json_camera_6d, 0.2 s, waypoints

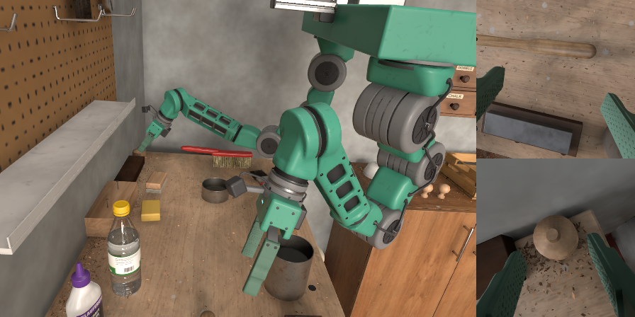R -372 -47 1324, -61 69 39, 12 -40 91, 63. L 21 180 560, -36 91 20, 0 -22 98, 104. Base. Camera 591, 9 -90 -42
{"right": {"position": [-0.372, -0.047, 1.324], "rotation": [-0.785, -0.598, -0.162, 0.119, -0.402, 0.908], "gripper": 0.063}, "left": {"position": [0.021, 0.180, 0.560], "rotation": [-0.932, -0.353, -0.082, -0.003, -0.217, 0.976], "gripper": 0.104}, "base": [0.000, 0.000, 0.000]}

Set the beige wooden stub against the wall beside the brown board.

{"right": {"position": [-0.333, -0.079, 1.306], "rotation": [-0.832, -0.538, -0.137, 0.119, -0.414, 0.902], "gripper": 0.090}, "left": {"position": [0.021, 0.180, 0.560], "rotation": [-0.932, -0.353, -0.082, -0.003, -0.217, 0.976], "gripper": 0.104}, "base": [0.000, 0.000, 0.000]}
